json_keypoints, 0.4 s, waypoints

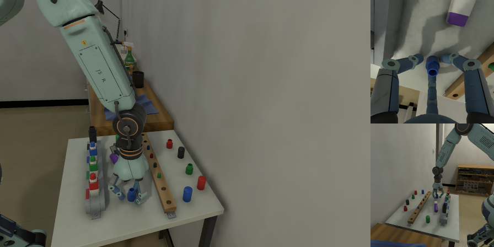R 442 -132 19, 1 -1 -100, 100 -6 1, 39, tips 0 -27 146, 24 13 146, -24 13 147. Base. Camera 375 -611 519, 36 81 -46, 93 -35 11
{"arm": {"points": [441.2, -131.6, 138.7, 412.7, -130.5, 18.5, 471.1, -134.2, 18.9], "thumb": [0.0, -27.3, 146.4], "index": [23.7, 13.3, 146.4], "middle": [-23.8, 13.4, 146.9]}, "base": [0.0, 0.0, 0.000]}

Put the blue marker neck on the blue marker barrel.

{"arm": {"points": [441.3, -131.3, 138.7, 418.3, -130.5, 18.6, 465.6, -133.5, 18.9], "thumb": [0.0, -21.3, 146.5], "index": [19.7, 11.3, 146.3], "middle": [-18.8, 10.4, 146.9]}, "base": [0.0, 0.2, 0.000]}
